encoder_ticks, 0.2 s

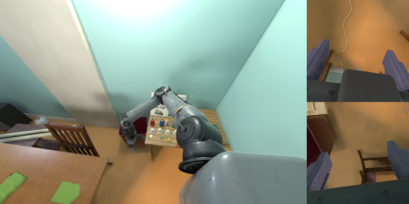R joints 36 72 -67 101 -66 -21 110, 344 -433 252, -2 -2 -100, -5 100 -2, 94. L joints 15 -9 -28 82 -5 -99 34, 464 -7 268, 0 0 -100, 0 -100 0, 94. Torso joints 670. Base. Head -86 44. Camera 166 -82 1058, 5 -72 -69, -100 -7 0
2456,2862,1291,3200,1300,1813,3294,94,2219,1943,1725,2977,1994,918,2439,94,670,0,0,2048,1069,2547

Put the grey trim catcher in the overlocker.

2448,2929,1238,3216,1356,1843,3239,94,2219,1943,1725,2977,1994,919,2440,94,671,0,0,2048,1069,2547
